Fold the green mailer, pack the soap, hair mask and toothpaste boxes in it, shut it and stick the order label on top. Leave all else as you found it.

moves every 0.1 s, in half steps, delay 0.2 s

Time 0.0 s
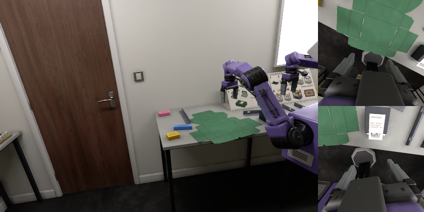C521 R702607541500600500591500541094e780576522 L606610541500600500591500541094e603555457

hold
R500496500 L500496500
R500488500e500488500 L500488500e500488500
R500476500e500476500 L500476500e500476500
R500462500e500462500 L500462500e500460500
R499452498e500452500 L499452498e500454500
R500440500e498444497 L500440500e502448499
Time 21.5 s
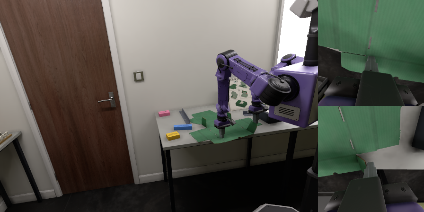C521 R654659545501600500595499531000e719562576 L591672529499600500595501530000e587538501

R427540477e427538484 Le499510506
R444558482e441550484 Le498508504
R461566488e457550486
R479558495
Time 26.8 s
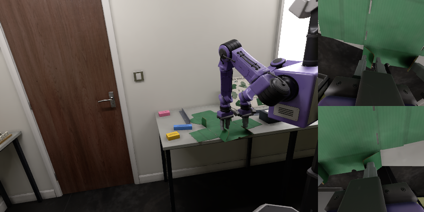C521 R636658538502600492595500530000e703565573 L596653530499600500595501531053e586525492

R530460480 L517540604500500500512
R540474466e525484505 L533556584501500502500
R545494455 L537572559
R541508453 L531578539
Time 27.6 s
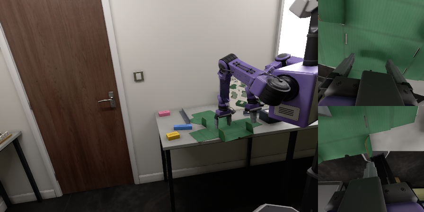C521 R645650529505599486595500530000e709560574 L602667556499600499595502531094e591545507

R502562496 L500520500
R498560508 L500522500
R492538524504500502500
R489512534507500503500e506506501
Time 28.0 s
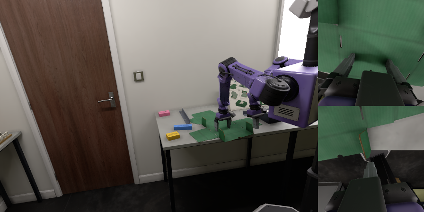C521 R647661525505599486595499531000e706568574 L602672556499600500595501531093e591549508

R487484538509500503500
R489468537511500505500
R486460543512500504500
R483456550512500504500
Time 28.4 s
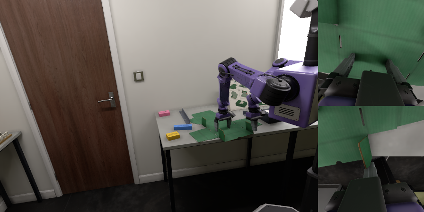C521 R646663529504599489595500531000e706567574 L602672556500600500595500531093e591550508

R481456558514500503500e513466501
R480460564512500504500e514472500
R477468569509500503500e518482502
R476478572e513490501
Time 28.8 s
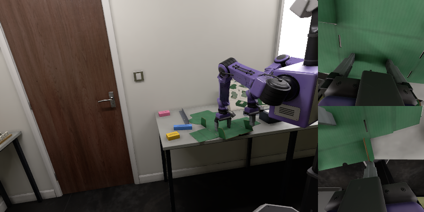C521 R644655537501600496595500531000e709561575 L602672556500600500595500531094e591550508

R475494577e508502502
R474508583e507512503
R475520582e501518502
R479526572e498522501
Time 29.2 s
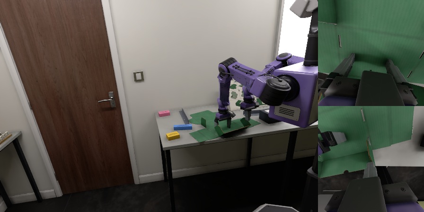C521 R641651547500600499595500531000e711560575 L602672556500600500595500531094e591550508

R485522549e501518502
hold
hold
hold
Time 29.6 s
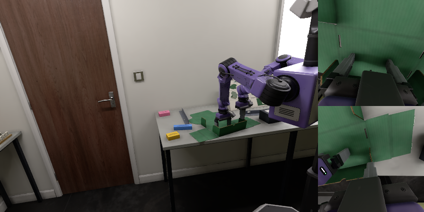C521 R637655559500600499595500531000e711564575 L602672556500600500595500531094e591550508

hold
R498466504
R497434509
R485436542503500501500e509470499
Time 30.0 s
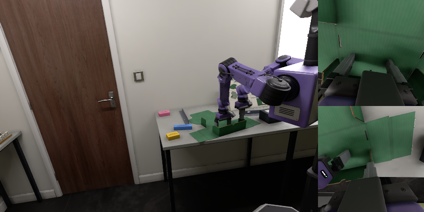C521 R637654559500600499595500531000e711563575 L602672556500600500595500531094e591550508

R472468579503500501500e497498499
R462498608507500503500e487514499
R458508620512500504500e482520498
R458512620515500504500e473520496
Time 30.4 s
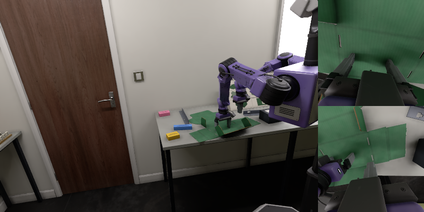C521 R634645567500600501595500530000e712559575 L602672556500600500595500531094e591550508

R459512622515500504500e471526496
R458514620515500504500e464528493
R460520619515500504500e460534491
R462536608e454546485
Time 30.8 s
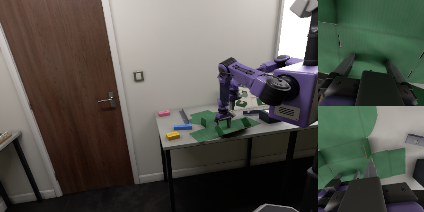C521 R627646588497600509595500530000e708563574 L602672556500600500595500531094e591550508

R467556590507500503500
R480586552
R491600518
R503574486497500499500
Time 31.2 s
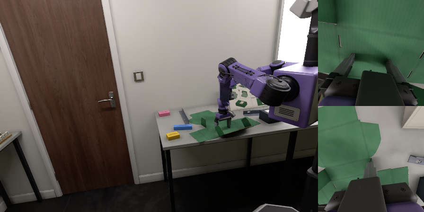C521 R621653605496599514595500530000e699571572 L602672556500600500595500531094e591550508

R507532471494500499500
R511498463488498496500
R512482461487498495500e520488508
R497504507500500500500 L496502505500500500500
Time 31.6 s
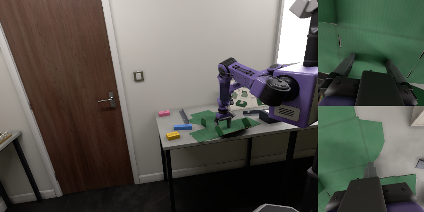C521 R622662605496599513595500530000e696576570 L602672556500600500595500530094e591550508

L498502504
hold
hold
hold
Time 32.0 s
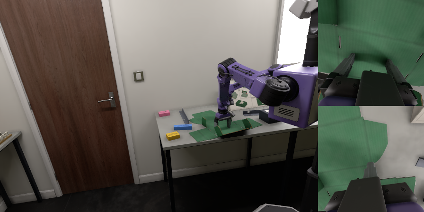C521 R622663604496599512595500530000e697577571 L602672556500600499595500530094e591549507

hold
hold
L500510500499500503500
L500514500501498504500
L500516500
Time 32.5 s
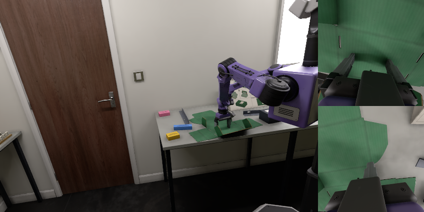C521 R622663604496599512595500530000e697577571 L602672556500600500595500530094e591549508

hold
hold
R503500493500502500500 L498518501
R506498484500504500500 L498520501
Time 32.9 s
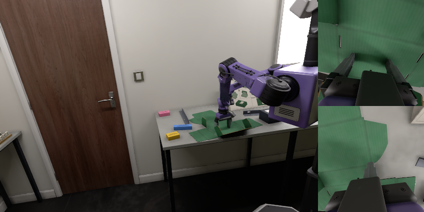C521 R622663604496599512595500530000e697577571 L602672556500600501595500531093e592549508

R509496482
R506500484
hold
R501508490496500498500
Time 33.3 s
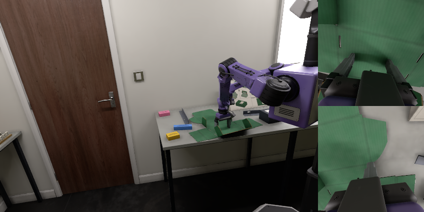C521 R623661602496599514596500528000e699574572 L602672556500600500595500530093e591550508

hold
hold
R505496482492500498500
R508484473488500496500
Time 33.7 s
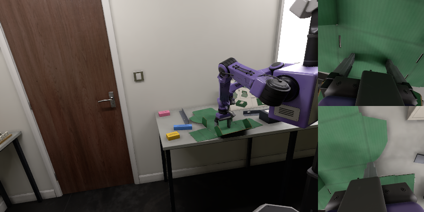C521 R623661602496599514596500528000e699574572 L602672556500600500595500530094e591550508

R512472461485500496500
R511470456484498494500
R513472448484498494500
R516476441484500494500
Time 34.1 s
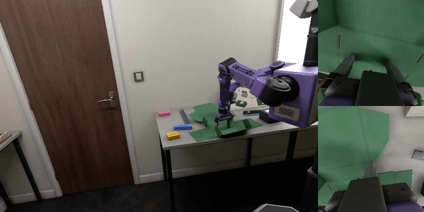C521 R625656598497600509596500528000e702570573 L602672556500600500595500530093e591550508

R520484429491500497500
R523492419499500498500e529472507
R525506416506500501500e531476506
R524514421508500502500e522484504
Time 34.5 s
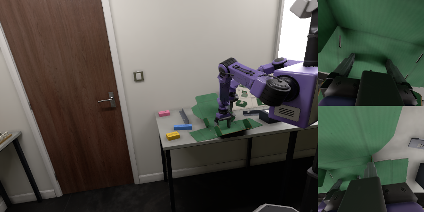C521 R627651589499600503596500528000e704566574 L602672556500600500595500530093e591550508

R519524432508500502500
R515526447507500503500
R509526467504500502500
R507522486
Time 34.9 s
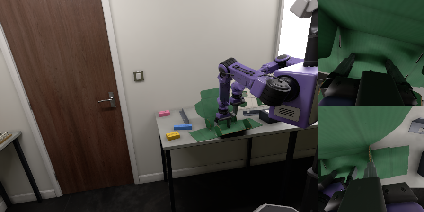C521 R632653573497600509596500528000e709562575 L602672556500600500595500530093e591550508

R506518501499500498500
R507516507
hold
hold
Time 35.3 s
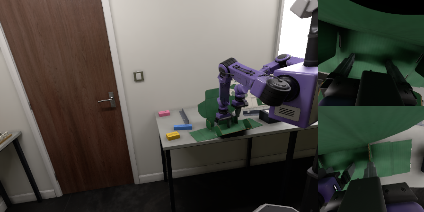C521 R633654570496599511596501528000e709562575 L602672556500600500595500530093e592550508

hold
hold
L497480499498500504467
L499438498499500503460
L499398498499500503460
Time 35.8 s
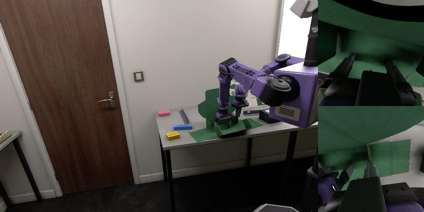C521 R634655570496599511596500528000e709562575 L602672556500600501595500530093e592550508

L498384497500500500460
L489390481498502501460e480418449
L475402464499502498477e469424439
L457432440e461434435
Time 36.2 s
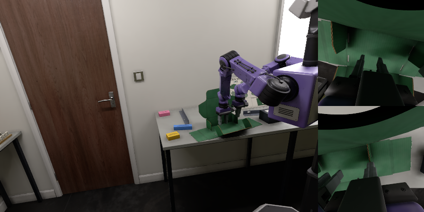C521 R634655571497599511596500528000e709562575 L602658556498600500595501530023e592538504

L442462421499502498500e460446433
L441488405e460458438
L448500398
L468510391499502498500
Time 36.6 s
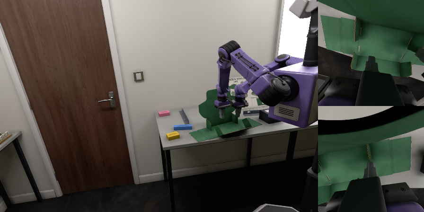C521 R634655571497599511596500528000e709562575 L594644544499600501596501529000e584524490

L484520390
L496544404
L496560430
L490546485497502499500
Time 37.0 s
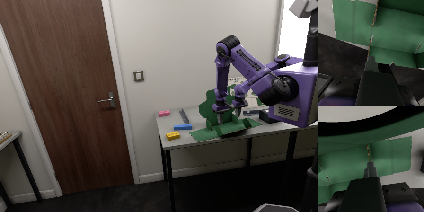C521 R634655570497599511596500528000e709562575 L589646525500600501596500528000e582519483

L484516537
L478496568
L482494573500500500500
L482504573e482534517
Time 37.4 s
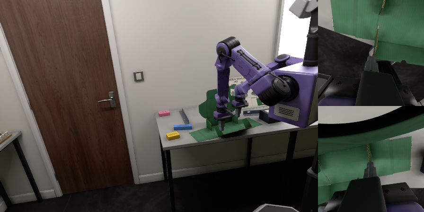C521 R634655570497599511596500528000e709562575 L587652523500600500596500527000e581523486

L483512574e484540523
L484520569e486544526
L486526558
L492524539
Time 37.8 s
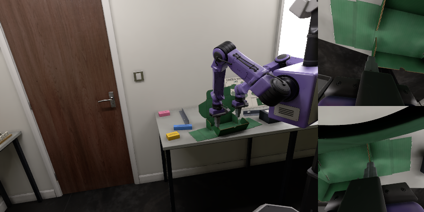C521 R634655570497599511596500528000e709562575 L584652534500600500596500527000e578527488

L499518520
L503514508
hold
hold
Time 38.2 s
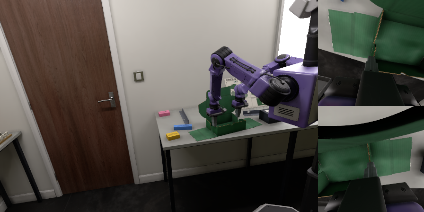C521 R634655571497599511596500528000e709562575 L582655542500600500596500527000e577533492

R502504499493500497500
R506502491488502496500
R508506483485502496500
R509510477485502496500
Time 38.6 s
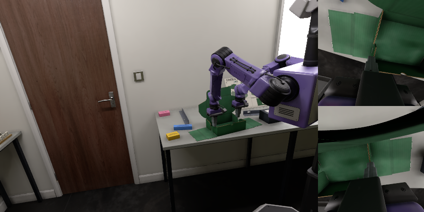C521 R634656570497599510596500528000e709562575 L582655542500600500596500527000e577533492

R507518481488500496500
R505522489
R504522499e501520502
R504522502
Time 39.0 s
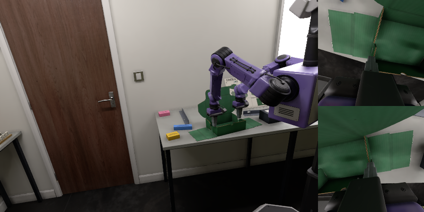C521 R635657566500600501596500527000e709563575 L582655542500600500596500527000e577533492

hold
hold
hold
R505526504 L497480502
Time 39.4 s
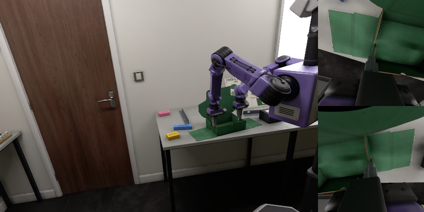C521 R635657566499600501596501527000e710564575 L582655542500600500596500527000e577533493

R505530504 L486454505501500497500
L460454505502500496500
L434480506
L415512507501498494500e447534468
L409528508499500496514e446548474
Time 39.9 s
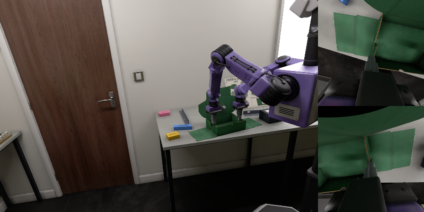C521 R635657566499600500596501527000e710564575 L580649542501600501596499527000e576530489

L409532508499500496500
L411532507501500497540
L414532508501500497540
L422530507501500497529
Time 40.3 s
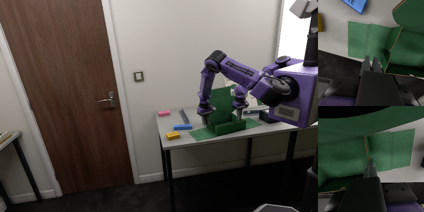C521 R635657566499600500596501527000e710565575 L563653542504600501596496527028e564540483

L444522506
L470512506
L489506505
L496504505
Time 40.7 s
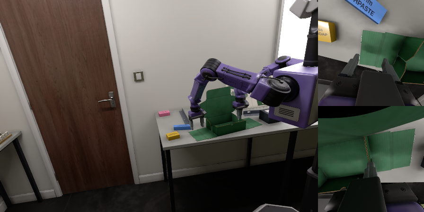C521 R635657566499600500596501527000e710565575 L551657543506600502596494527069e560546482

hold
hold
hold
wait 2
L497504507
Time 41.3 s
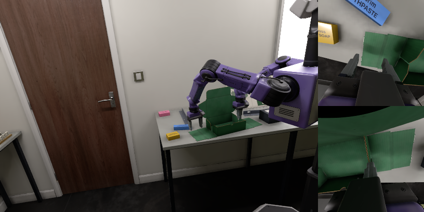C521 R635657566499600500596501527000e710565575 L550657543505600502596494527069e560546482

L498504508
hold
hold
hold
L498530504
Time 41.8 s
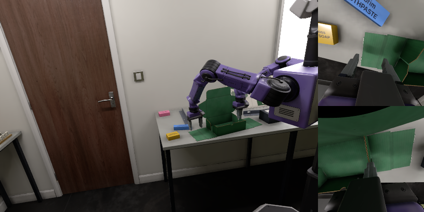C521 R635657566499600500596501527000e710565575 L550658543505600502596494527069e561547482

L496558505
L498582504
L499580506
L502556506
L504530507
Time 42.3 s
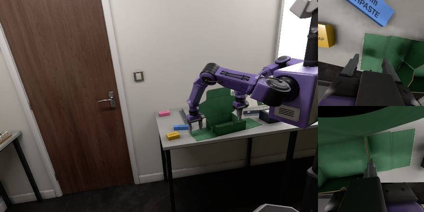C521 R635657566499600500596501527000e710565575 L550667544506600501596494527069e561555486

L510510508
L517506508
L517510508499500503500
L510514508498500504500
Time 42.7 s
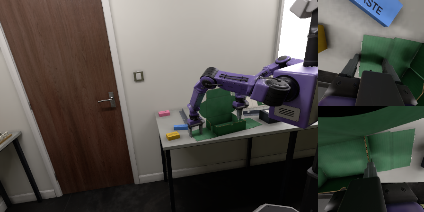C521 R635657566499600500596501527000e710565575 L551672544505600502596495527070e562556488

L506514506499500503500
hold
hold
hold
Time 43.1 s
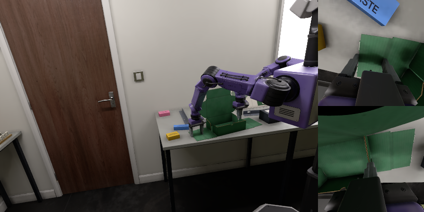C521 R635657566499600501596501527000e710565575 L552672544502600501596498527070e563556489

L503512505496500512493
L501506504491500526500e540482538
L501502504487500538500
L503500505486500543500
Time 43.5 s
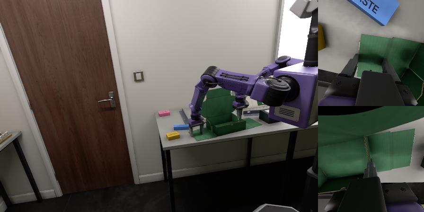C521 R635657566499600501596501527000e710565575 L552672544499600501596501527069e565554491

L506500506485500546500
L506498506485500546500
L507500507485502546500
L509500506487502545500
